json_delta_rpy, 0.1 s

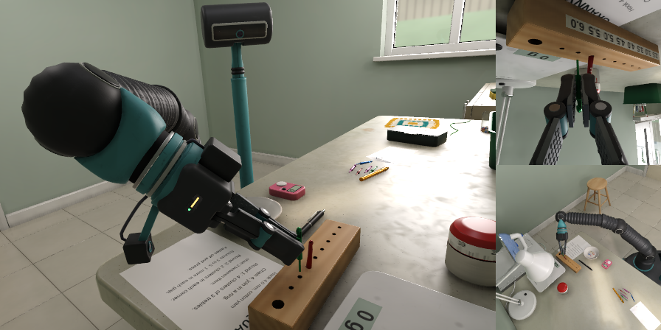R 711 143 76, 2 75 -66, -100 2 0, 5. Camera 991 91 261, -95 7 -32, 10 99 -8

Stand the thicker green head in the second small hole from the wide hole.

{"arm": {"position": {"x": 0.5, "y": 0.1, "z": -1.2}, "grip": 0.00}}
